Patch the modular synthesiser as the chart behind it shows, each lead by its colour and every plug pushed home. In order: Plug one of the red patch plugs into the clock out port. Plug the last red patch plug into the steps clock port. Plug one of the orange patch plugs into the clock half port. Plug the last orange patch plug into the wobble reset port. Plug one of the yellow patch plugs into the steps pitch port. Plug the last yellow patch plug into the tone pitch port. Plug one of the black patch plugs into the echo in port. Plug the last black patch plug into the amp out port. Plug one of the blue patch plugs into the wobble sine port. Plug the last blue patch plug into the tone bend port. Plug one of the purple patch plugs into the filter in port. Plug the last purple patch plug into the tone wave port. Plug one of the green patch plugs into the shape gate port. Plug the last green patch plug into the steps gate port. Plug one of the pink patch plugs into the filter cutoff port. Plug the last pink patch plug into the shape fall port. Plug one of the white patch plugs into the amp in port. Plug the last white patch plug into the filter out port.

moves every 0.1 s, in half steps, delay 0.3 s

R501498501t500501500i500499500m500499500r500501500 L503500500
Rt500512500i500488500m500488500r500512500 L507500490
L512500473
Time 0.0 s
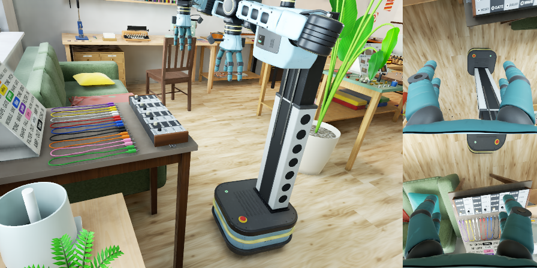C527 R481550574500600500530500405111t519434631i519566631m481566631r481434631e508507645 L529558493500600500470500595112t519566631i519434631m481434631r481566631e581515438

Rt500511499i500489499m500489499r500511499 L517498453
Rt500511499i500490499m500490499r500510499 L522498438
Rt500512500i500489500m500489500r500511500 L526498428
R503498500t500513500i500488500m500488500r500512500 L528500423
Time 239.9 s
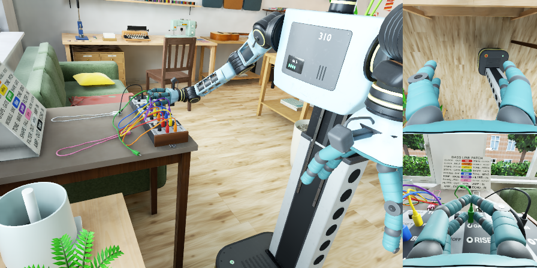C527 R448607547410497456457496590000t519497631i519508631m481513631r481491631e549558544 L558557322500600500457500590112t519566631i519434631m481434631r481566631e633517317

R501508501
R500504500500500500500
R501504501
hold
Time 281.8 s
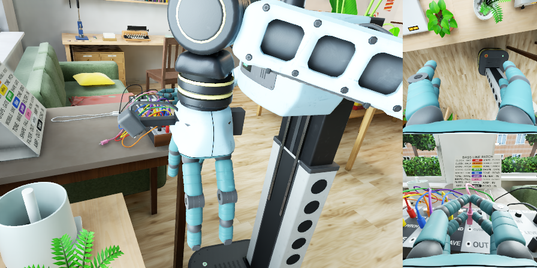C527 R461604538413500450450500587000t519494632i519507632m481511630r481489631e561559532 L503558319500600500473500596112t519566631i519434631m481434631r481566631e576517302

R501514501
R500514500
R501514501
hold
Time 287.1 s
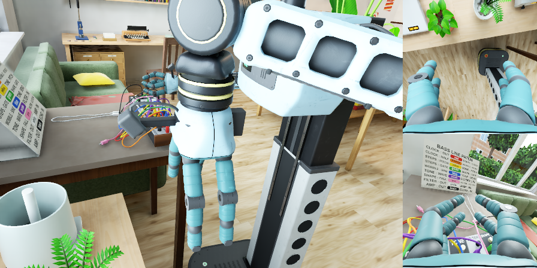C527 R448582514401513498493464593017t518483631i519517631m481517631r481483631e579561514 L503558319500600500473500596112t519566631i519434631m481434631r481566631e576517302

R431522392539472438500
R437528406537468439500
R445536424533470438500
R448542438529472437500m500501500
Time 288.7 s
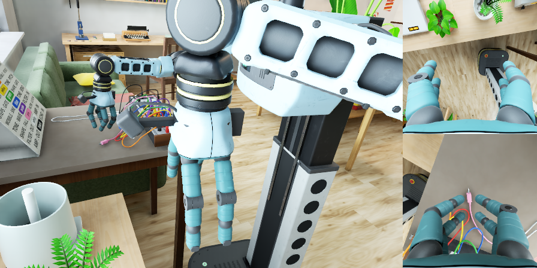C527 R417611471494600493416499554017t518483631i519517631m481517631r481483631e487559514 L503558319500600500473500596112t519566631i519434631m481434631r481566631e577517302

hold
R496520493500490500500
R492540485500482500500
R494558483500482500500
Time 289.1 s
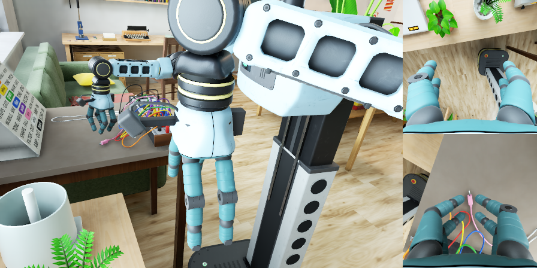C527 R417613470495600493416500554017t518483631i519517631m481517631r481483631e487560511 L503558319500600500473500596112t519566631i519434631m481434631r481566631e577517302

R497560489
R500552494
R500540497
R501524499
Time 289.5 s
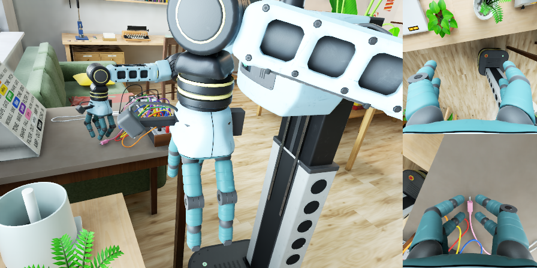C527 R416619468496600492412500547017t518483631i519517631m481517631r481483631e486561508 L503558319500600500473500596112t519566631i519434631m481434631r481566631e577517302

R500514500t500505500i500495500m500496500r500504500
hold
R501502501t500505500i500495500m500496500r500504500
Rt500505500i500495500m500496500r500504500
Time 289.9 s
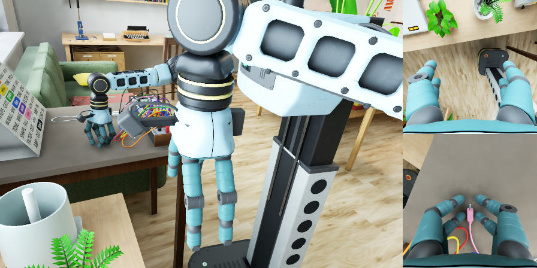C527 R415626467496600492411500547017t518483631i519517631m481517631r481483631e486563506 L503558319500600500473500596112t519566631i519434631m481434631r481566631e577517302

Rt500505500i500495500m500496500r500504500
Rt500505500i500495500m500496500r500504500
Rt500505500i500495500m500501500r500499500
R500502503t500501499i500499499m500498499r500502499
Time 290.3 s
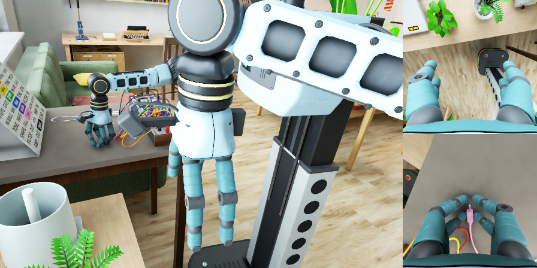C527 R416626467496600493411500546004t518490631i519511631m481513631r481487631e486563505 L503558319500600500473500596112t519566631i519434631m481434631r481566631e577517302

Rt500503498i500495497m500493497r500507497
Rt500502498i500496497m500494498r500506498
R500500503500498500500t500505498i500492497m500491497r500510497
R497498503500488500500t500501500i500497499m500495499r500505499
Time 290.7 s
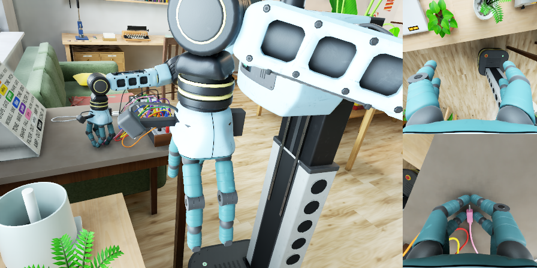C527 R415626467496600493411500547000t518494631i519508631m481512631r481487631e486563505 L503558319500600500473500596112t519566631i519434631m481434631r481566631e576517302

R494498503500474500500i500497499
R489498503500460500500
R486498503500452500500
R483498506500444500500r500506498
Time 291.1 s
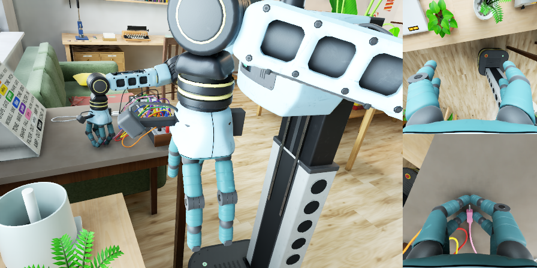C527 R415626467497600493410500543000t518494631i519507630m481512631r481487631e485562505 L503558319500600500473500596112t519566631i519434631m481434631r481566631e577517302

R483498509499438501500
R484498515499434501500
R488498522500430500500
R491498527500428500500
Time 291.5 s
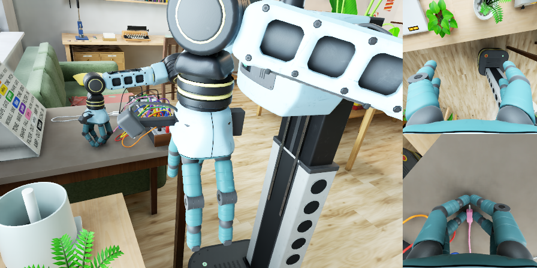C527 R413626468499600492401500517000t518494631i519507630m481511631r481487631e483561503 L503558319500600500473500596112t519566631i519434631m481434631r481566631e577517302

R495498531500426500500
R500498535500426500500
R504498539500426500500
R509498541500430500500
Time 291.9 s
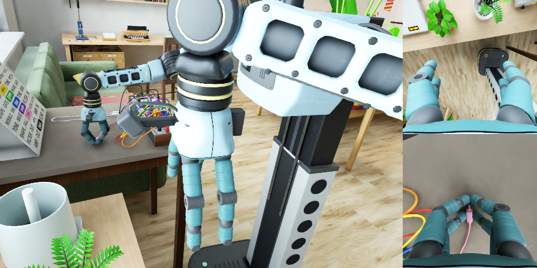C527 R410626471502600492403500476000t518494631i519507630m481512631r481487631e480558502 L503558319500600500473500596112t519566631i519434631m481434631r481566631e577517302

R513498539500432500500
R518500536500438500500
R520500532500442500500
R519500529500450500500
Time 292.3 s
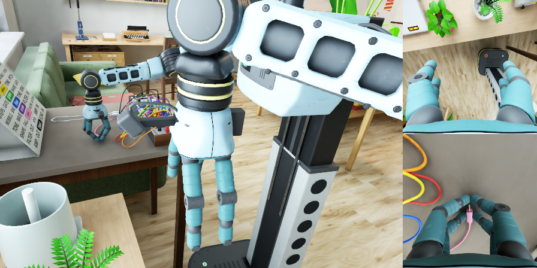C527 R411626477505600493421500439000t518494631i519507630m481512631r481487631e480556503 L503558319500600500473500596112t519566631i519434631m481434631r481566631e577517302

R516498523500456500500
R512500517501472499500
Rr500505498
R504502504t500499499i500500499m500498498r500503498
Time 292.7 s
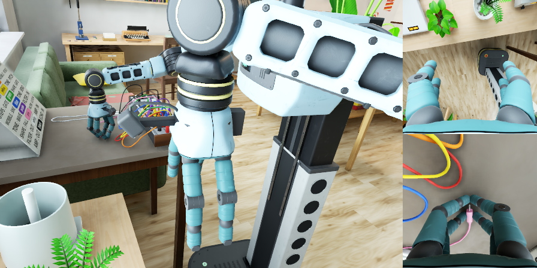C527 R413626482507600495445500416000t518494631i519507630m481512631r481487631e481555508 L503558319500600500473500596112t519566631i519434631m481434631r481566631e577517302

Rt500494500i500505500m500502499r500499499
Rt500491501i500509501m500505500r500497500
R501500501t500492501r500496501
Rm500505501
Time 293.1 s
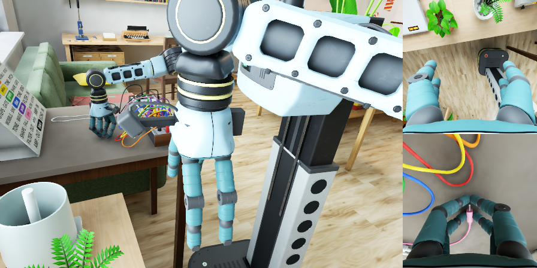C527 R414626484508600497453501411000t518493630i519507630m481512631r481487631e482555509 L503558319500600500473500596112t519566631i519434631m481434631r481566631e577517302

Ri500503500
Rr500497500
Rm500503501
Rr500497500
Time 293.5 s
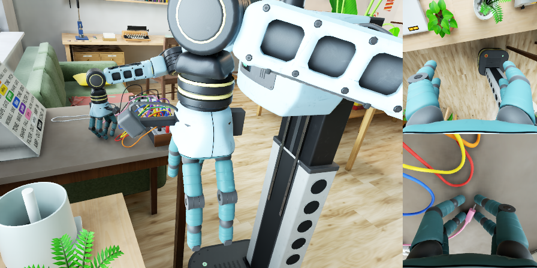C527 R414626484508600497453501412015t518484631i519515631m481516631r481485631e482555509 L503558319500600500473500596112t519566631i519434631m481434631r481566631e577517302

R501496501r500499500
R501488501r500501500
R503476500500502500500
R500458497500522503500m500499500e499486518
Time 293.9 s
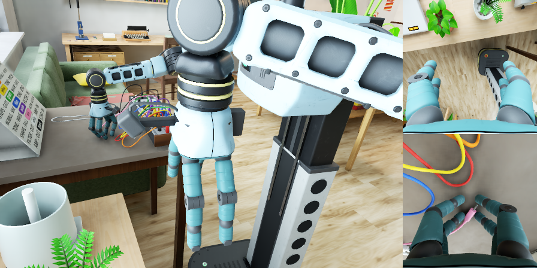C527 R414626484508600497453501412016t518484631i519517631m481516631r481482631e482555509 L503558319500600500473500596112t519566631i519434631m481434631r481566631e577517302

R500446494502542504500
R498456496500540503500
hold
R500492500500508500500
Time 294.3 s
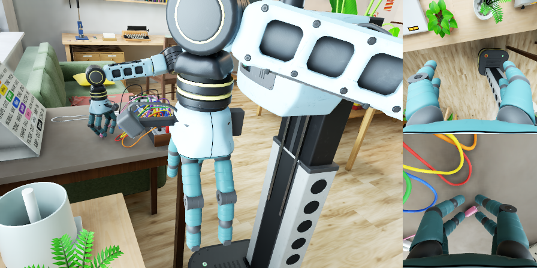C527 R414622484507600496448500415016t518484631i519517631m481518632r481483631e482555511 L503558319500600500473500596112t519566631i519434631m481434631r481566631e577517302

hold
hold
hold
R504498501
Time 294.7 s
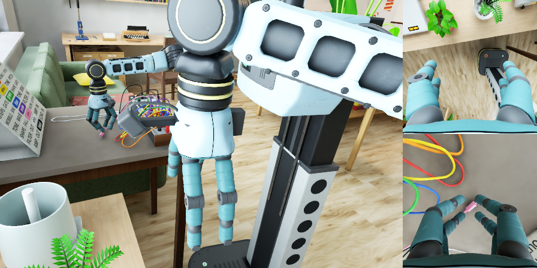C527 R414618483505600496436500423016t518484631i519517631m481517631r481483631e482553513 L503558319500600500473500596112t519566631i519434631m481434631r481566631e577517302

R503498500500508500500
R497496494503544503500
R492494488507588507500
R487490485507622507500
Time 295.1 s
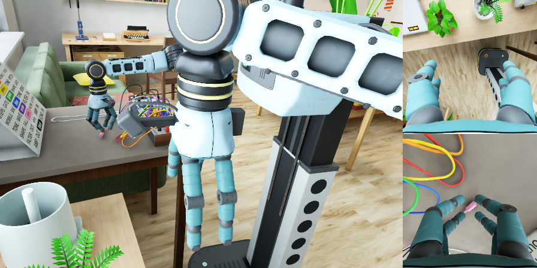C527 R414618483505600496436500423016t518484631i519517631m481517631r481483631e482553513 L503558319500600500473500596112t519566631i519434631m481434631r481566631e577517302

R484488485504634504500
R481488491501638501500
R480488495500638500500
R482488499500640500500
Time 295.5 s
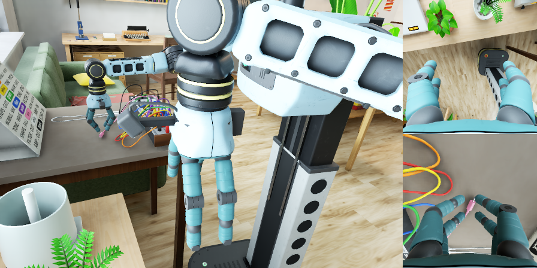C527 R412617481501600498407500462016t518484631i519517631m481517631r481483631e482554512 L503558319500600500473500596112t519566631i519434631m481434631r481566631e577517302

R482488502500640500500
R485488508501640501500e492500482
R488488510501638501500e494500486
R491492516501638501500
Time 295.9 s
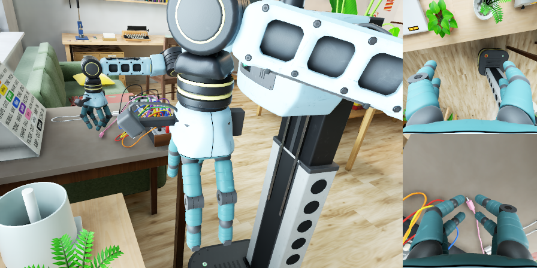C527 R409615480500600498408501540016t518484631i519517631m481517631r481483631e481556508 L503558319500600500473500596112t519566631i519434631m481434631r481566631e577517302

R495496520500640500500
R498498523500640500500
R502498524500640500500
R506500522501638501500
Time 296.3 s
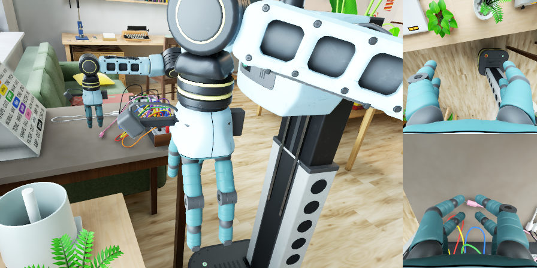C527 R406613482498600499466500594016t518484631i519517631m481517631r481483631e480556505 L503558319500600500473500596112t519566631i519434631m481434631r481566631e577517302

R512500519501636501500
R513500515501622501500e510514498
R515500514501608499500
R513498509500594500500
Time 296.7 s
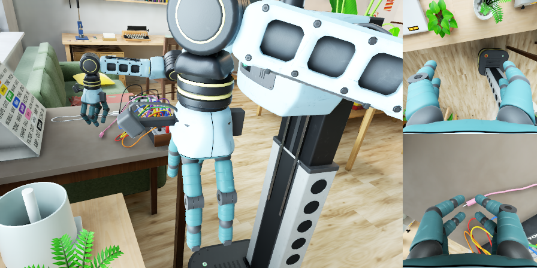C527 R406613486498600500544501590016t518484631i519517631m481517631r481483631e482558504 L503558319500600500473500596112t519566631i519434631m481434631r481566631e577517302

R510496507500588500500e513538441
R510494504499588501500e516550383
R517500505500584500500e514546344
R521506503501562496500e510522375
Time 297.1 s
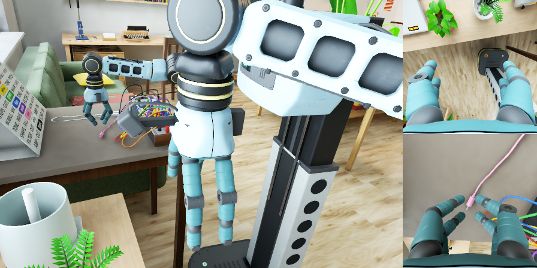C527 R408613488499600501589500546016t518484631i519517631m481517631r481483631e484561504 L503558319500600500473500596112t519566631i519434631m481434631r481566631e577517302

Re503506429
R510504501
hold
hold
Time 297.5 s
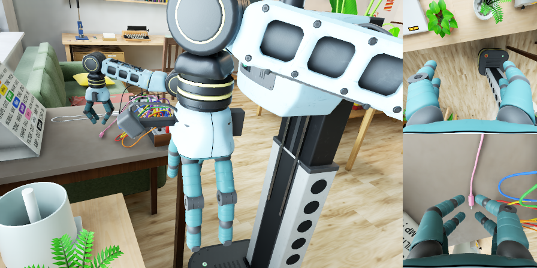C527 R410613488499600500600501505016t518484631i519517631m481517631r481483631e486568484 L503558319500600500473500596112t519566631i519434631m481434631r481566631e577517302

hold
R500514503500498500500t500499500i500501500r500499500e498496493
R500530508501496501500e498496487
R498542511501494501500e498496485
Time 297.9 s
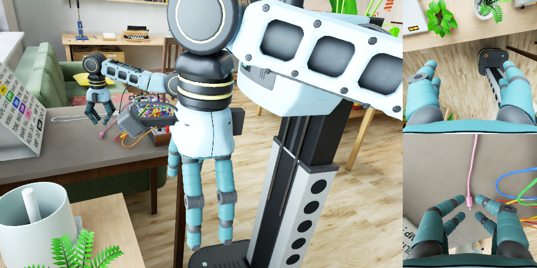C527 R410613488500600501600500502016t518484631i519517631m481517631r481483631e486568481 L503558319500600500473500596112t519566631i519434631m481434631r481566631e577517302

R499546513501494501500e497496486
R500546508500494500500
R502546504
R503546503
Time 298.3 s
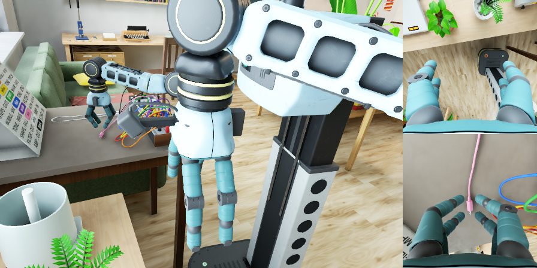C527 R410618490500600502600500505018t518483631i519517631m481517631r481482631e486568479 L503558319500600500473500596112t519566631i519434631m481434631r481566631e577517302

R501542501t500506500i500495500m500494500r500505500
R501530501
Rt500506500i500495500
R499520501t500506500i500495500m500495500r500505500
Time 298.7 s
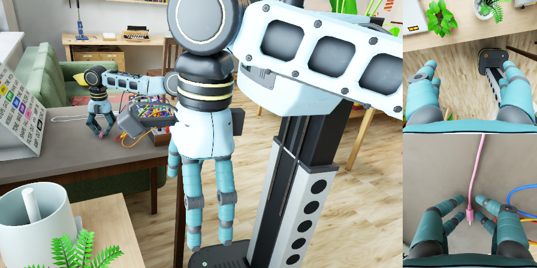C527 R410626490500600502600500507018t518483631i519517631m481517631r481482631e486568479 L503558319500600500473500596112t519566631i519434631m481434631r481566631e577517302

Rt500506500i500495500m500495500r500505500
Rt500506500i500495500r500505500
Rt500506500i500495500r500505500
Rt500506500i500494500m500499500r500501500
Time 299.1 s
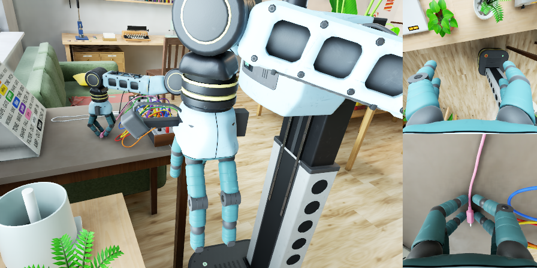C527 R410627490500600501600500507004t518491632i519511631m481515631r481486631e485567480 L504558319499600500473500596112t519566631i519434631m481434631r481566631e576517302

Ri500493499m500498499
Ri500492499
R503520503t501507497i500490496m500492497r500507497
R503510503t501515492i500478489m500480492r500519491
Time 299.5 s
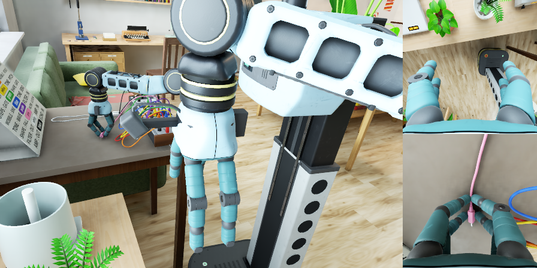C527 R410627490500600502600500507000t518495633i519510633m481517632r481489632e485566480 L504558319499600500473500596112t519566631i519434631m481434631r481566631e576517302

R503496503t501522486i500468480m500471484r500529483
R504476501t500524485i500466477m500468482r500531481
R504458501i500466478
R504456501
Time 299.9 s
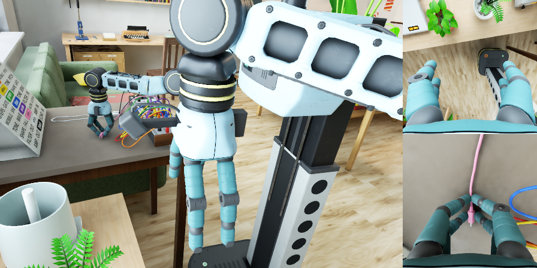C527 R410627490500600503600500507000t518496632i519509632m481514631r481491631e485567479 L504558319500600500473500596112t519566631i519434631m481434631r481566631e576517302

hold
hold
hold
hold
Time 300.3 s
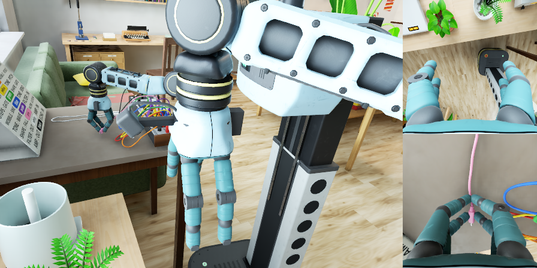C527 R410621490500600502600500507000t518496632i519509632m481514631r481492630e486568478 L503558319500600500473500596112t519566631i519434631m481434631r481566631e577517302

R501476501502502507500e506504479
R504454501502502515500
R508440500504502534500
R511438500508502551500
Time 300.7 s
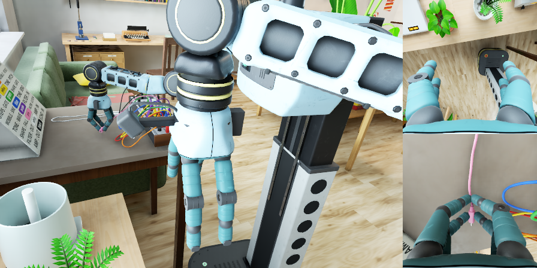C527 R410621490500600502600500507000t518496632i519509632m481514631r481492630e486567478 L503558319500600500473500596112t519566631i519434631m481434631r481566631e577517302

R513434498509500563500
R514428499512498569500
R514422502514494570500
R516416506518492569500
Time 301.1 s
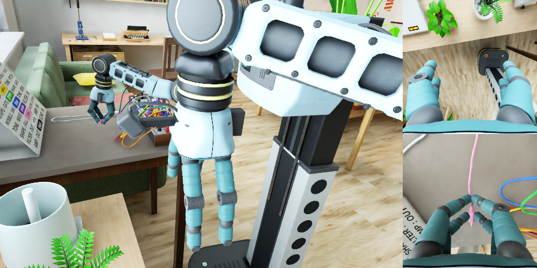C527 R410611490480598505598520506000t518496632i519509632m481514631r481492630e493573473 L503558319500600500473500596112t519566631i519434631m481434631r481566631e577517302

R520414513524490568500
R525412520528486567500e607532512
R532414530535484565500e611530530
R538416541542482564500e615524547
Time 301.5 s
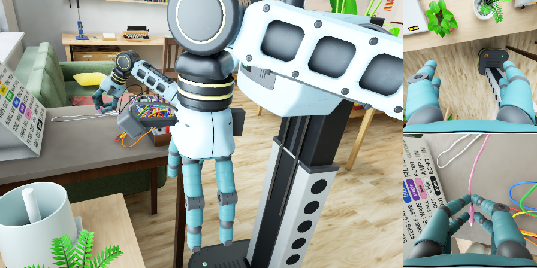C527 R412598491443581511582556512000t518496632i519509632m481514631r481492630e510581468 L503558319500600500473500596112t519566631i519434631m481434631r481566631e576517302

R547424552550480558500e618516552
R555432562559478554500
R566444575567476549500
R574456588574472544500
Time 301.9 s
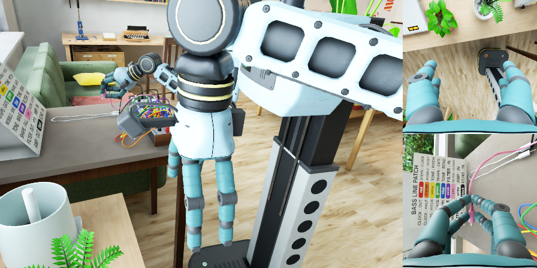C527 R416583496417552519555577532000t518496632i519509632m481514631r481492630e528586471 L503558319500600500473500596112t519566631i519434631m481434631r481566631e576517302

R583472599578470540500
R587484606582466535500
R590496608578466531500
R590504611573464527500
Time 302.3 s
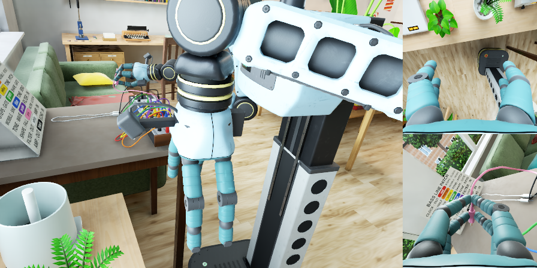C527 R427573509404520520528569567000t518497632i519508632m481514631r481492630e549586485 L503558319500600500473500596112t519566631i519434631m481434631r481566631e576517302

R592514613565466525500e568380612
R590522614557466521500e543400583
R590534614549466515500e518424563
R586548610541464508500e494446557
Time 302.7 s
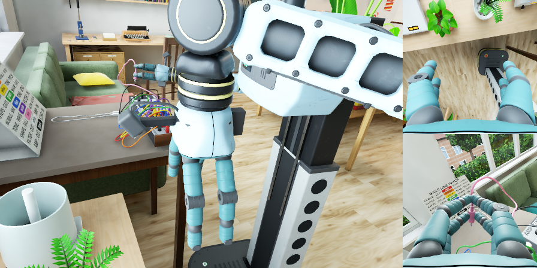C527 R441572526400497504503535593000t518497632i519508632m481514631r481492630e570570512 L503558319500600500473500596112t519566631i519434631m481434631r481566631e576517302

R574574599533462503500e467464559
R560598583524460495500e440484562
R538616559515460490500
R521620539511462485500
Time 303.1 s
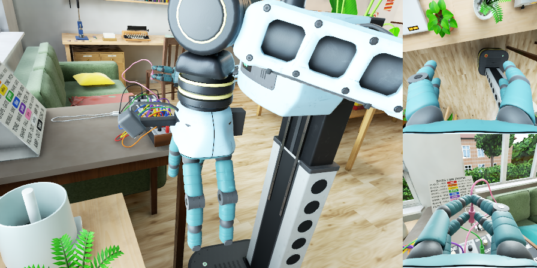C527 R456577544402490482482508598000t518497632i519508632m481514631r481492630e575555525 L503558319500600500473500596112t519566631i519434631m481434631r481566631e576517302

R509602522507474487500
R506578511
R503546503
hold
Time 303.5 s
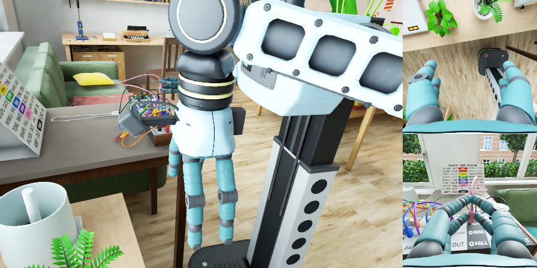C527 R462596553408497460460500592000t518497632i519508632m481514631r481492630e564554535 L503557319500600500473500596112t519566631i519434631m481434631r481566631e576517302

hold
hold
hold
hold
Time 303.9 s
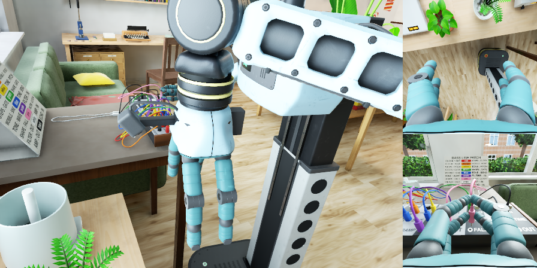C527 R462604554410500457457500590000t518497632i519508632m481514631r481492630e556557536 L503558319500600500473500596112t519566631i519434631m481434631r481566631e576517302

hold
R503500500501500501500
R504506498502498504500
R506510497502500507500
R504514496502500507500
R503514497
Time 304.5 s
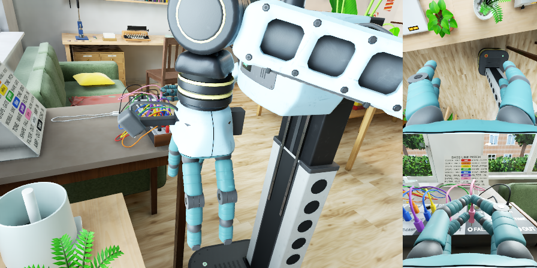C527 R462604554410500457457500590000t518497632i519508632m481514631r481492630e556557536 L503558319500600500473500596112t519566631i519434631m481434631r481566631e576517302

R503514497
R501514499
R501514499
R500514500
